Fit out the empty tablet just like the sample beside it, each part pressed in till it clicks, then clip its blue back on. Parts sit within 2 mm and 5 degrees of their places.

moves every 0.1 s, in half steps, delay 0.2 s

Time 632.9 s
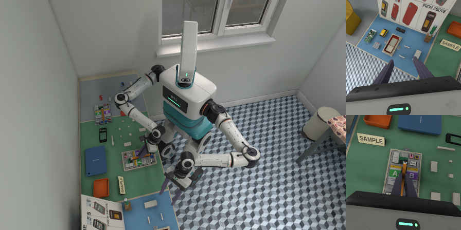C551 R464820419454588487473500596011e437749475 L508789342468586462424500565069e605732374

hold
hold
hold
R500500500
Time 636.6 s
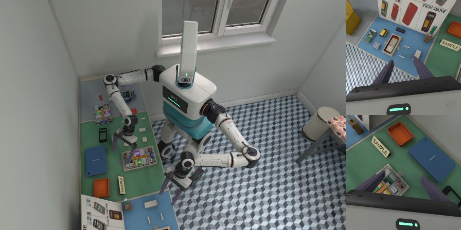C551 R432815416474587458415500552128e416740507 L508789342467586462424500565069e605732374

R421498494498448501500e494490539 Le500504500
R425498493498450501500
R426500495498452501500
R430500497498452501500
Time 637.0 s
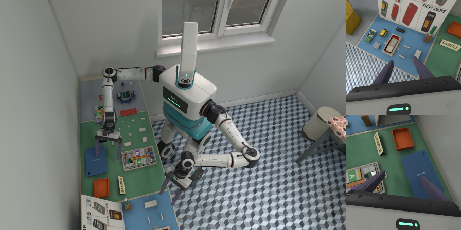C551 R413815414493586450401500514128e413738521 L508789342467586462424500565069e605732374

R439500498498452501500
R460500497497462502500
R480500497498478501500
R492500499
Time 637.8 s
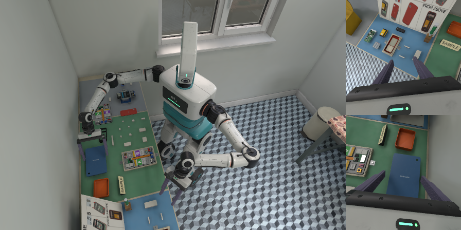C551 R397814413514585450404500473128e414745517 L508789342468586462424500565069e605732374

hold
R502500499
hold
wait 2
R500508493
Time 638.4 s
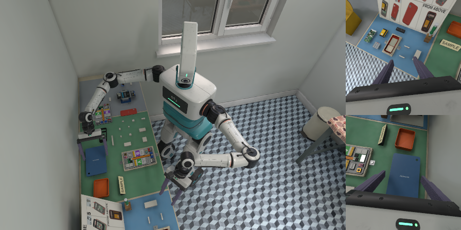C551 R397814413514585449404500473128e413745517 L508789342468586462424500565069e605732374

R499516488
R498518487
R496518488500502500500
R497516492
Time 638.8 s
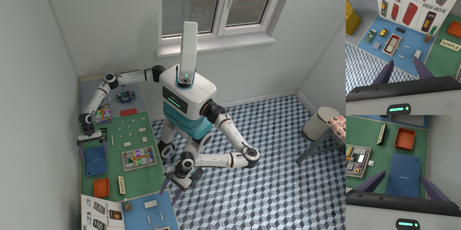C551 R396817412514585450404500473128e414746515 L508789342468586462424500565069e605732374

R498514497
R500512500
R502508499
R500504500
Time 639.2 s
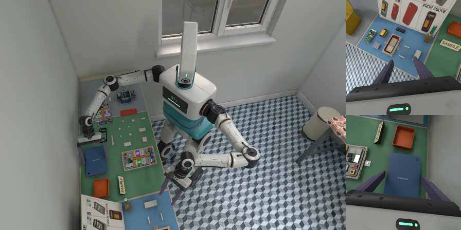C551 R396820410514585449404500474128e415748513 L508789342468586462424500565069e605732374

hold
hold
R500500500500500500491
hold
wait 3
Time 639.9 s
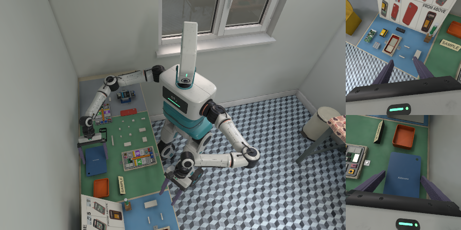C551 R396821410514585449404500474128e415749513 L508789342468586462424500565069e605732374

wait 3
R500492500
R504482499500502500500
R518472501500514500500
R536472505502528499500
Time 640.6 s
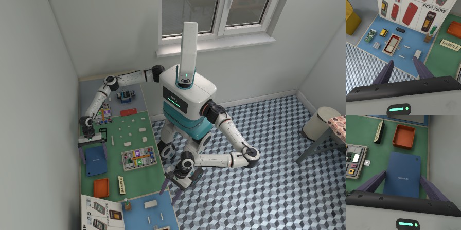C551 R396820410514585449404500474122e415748513 L508789342468586462424500565069e605732374

R553480508500536500500
R566492509500540500500
R574500510500542497500
R580500511502544496500
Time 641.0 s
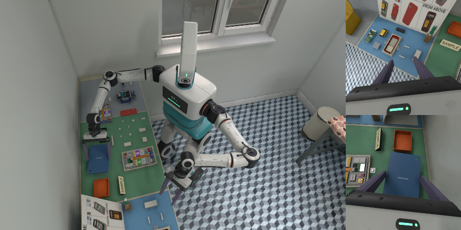C551 R403815411504585448400499492122e413742519 L508789342468586462424500565069e605732374

R583500511500544497500
R587500510502546499500
R596500512502552499500
R602498514500558500500
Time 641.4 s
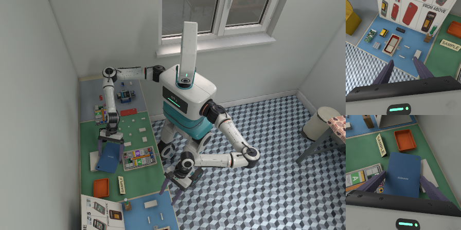C551 R421815414487585450403500524122e413736518 L508789342468586462424500565069e605732374

R608498515500562500500
R612500517499564498500
R613500519500564500500
R609500519502562499500
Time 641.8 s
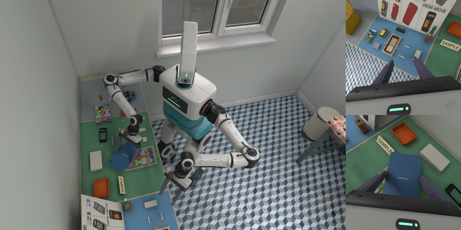C551 R443814417467585460422500562122e418737500 L508789342468586462424500565069e605732374

R593498516502556499500e588512400
R572498514500548500500e579488425 Le500502500
R544500510500532500500e553482454
R520500503500516500500e525488479
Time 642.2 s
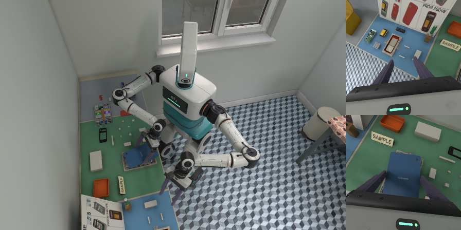C551 R467814420453586479458500591122e436742474 L508789342468586462424500565069e605732374

R504500502e508494494
hold
R500500500
hold
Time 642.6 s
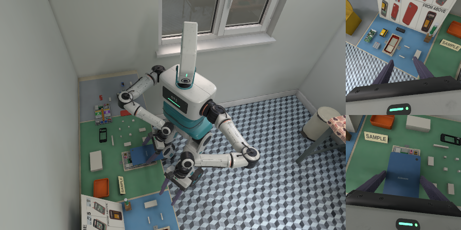C551 R473814422449585487473499596122e444739468 L508789342468586462424500565069e605733374

hold
R493502498
R485502496
R475504493
R468506491
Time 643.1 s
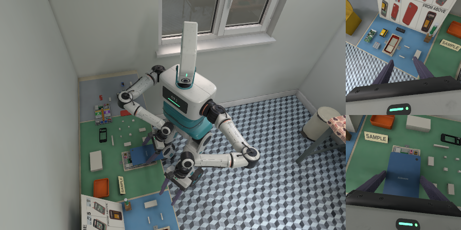C551 R473814422450585486473499596122e443739468 L508789342468586462424500565069e605732374

R464508489
R463510490498502501500
R470514493
R478518494
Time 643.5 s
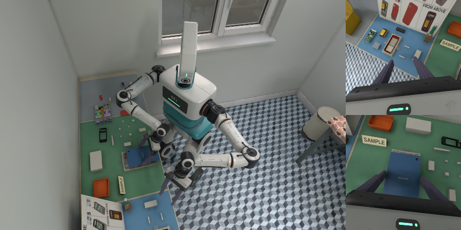C551 R466815420450585487473499596122e440739471 L508789342468586462424500565069e605733374

R488520497
R496520498
R500514500
R500508500500500500510
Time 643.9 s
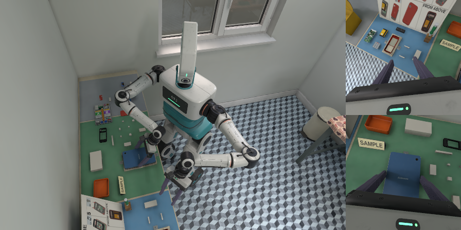C551 R461819418449585486474500597122e438741472 L508789342468586462424500565069e605732374

hold
hold
hold
hold
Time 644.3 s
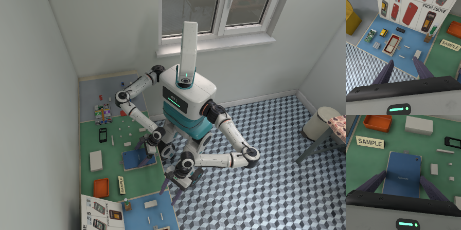C551 R461821418449585487474500597122e438742472 L508789342468586462424500565069e605732374

hold
R500488500
R500478500500500500460
R500484500500500500460
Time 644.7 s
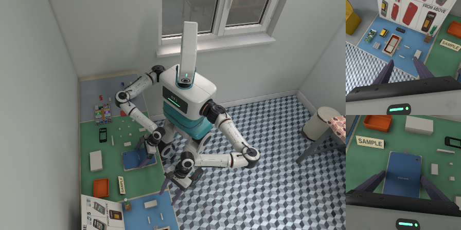C551 R461821418449585486474500597128e438742472 L508789342468586462424500565069e605732374

R500496500500500500460
R500500500
R500500500500500500460
R500500500500500500468
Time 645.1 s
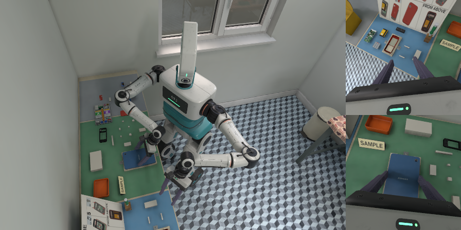C551 R461818418449585486474500597098e438741472 L508789342468586462424500565069e605732374

hold
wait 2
R498506501
R497514500
R497518500
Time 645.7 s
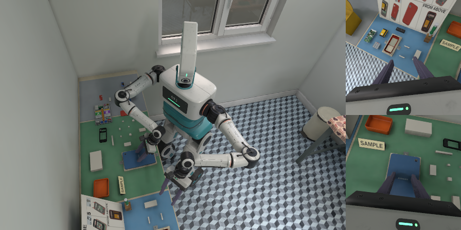C551 R461818418449585486474500597056e438741472 L508789342468586462424500565069e605732374

R500518500
R500524500
R500530500
R499534498
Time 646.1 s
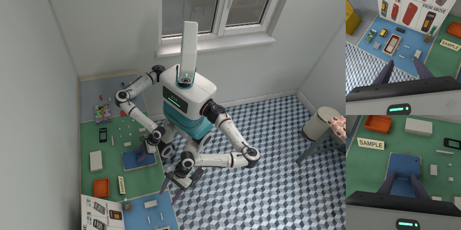C551 R460820418448585486474500597056e438742472 L508789343467586461424500565069e605732374

R499538498
hold
hold
R499518498
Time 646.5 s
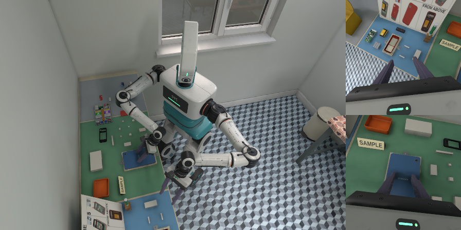C551 R460820418447584486474500597056e439742472 L508789343467586461424500565069e605732374

R499498498502498493540
R499488498502498496540
R497482502499498498540
R493474510499490498540
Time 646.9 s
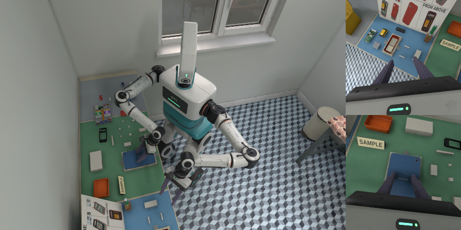C551 R460820418449585486473500596056e438742472 L508790342468587462424500565069e605733374

R483468517502478499540
R467462529502464499536
R455456540502456496500
R450444550502452496500e429448619
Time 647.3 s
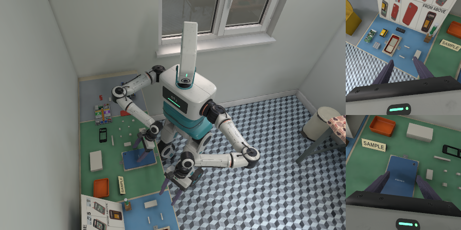C551 R457814421452586480461500592096e433738477 L508789342468586462424500565069e605733374

R446434552502450496500e439450637
R448430554503450498500e450456654
R449432552503452498500
R456442545503454498500
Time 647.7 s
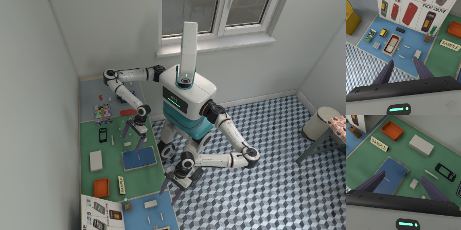C551 R446800432465587465430500571128e418727503 L508789342467586462424500565069e605733374

R465452536502460499500
R477470522503474500500
R488488511503486500500
R494496502
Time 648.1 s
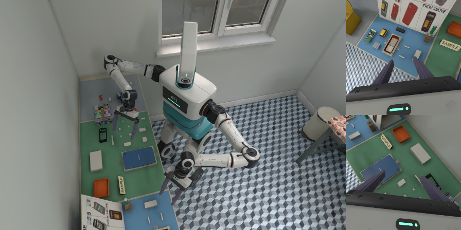C551 R437788441479588457411501545128e414724533 L508789342467586462424500565069e605733374

hold
hold
R500500500500500500500
hold
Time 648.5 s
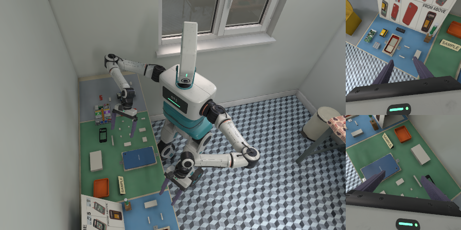C551 R436787442481588457409500542128e414724537 L508789342468586462424500565069e605733374

hold
hold
hold
hold
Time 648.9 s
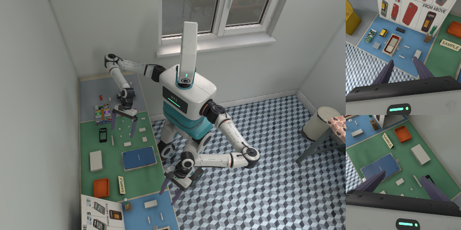C551 R436787442481588457409500541128e414724537 L508789342468586462424500565069e605733374

hold
hold
hold
hold
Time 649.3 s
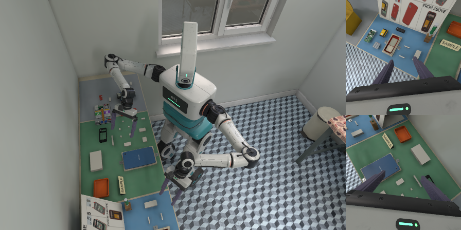C551 R436787442481588457409500542128e414724537 L508789342468586462424500565069e605733374

done
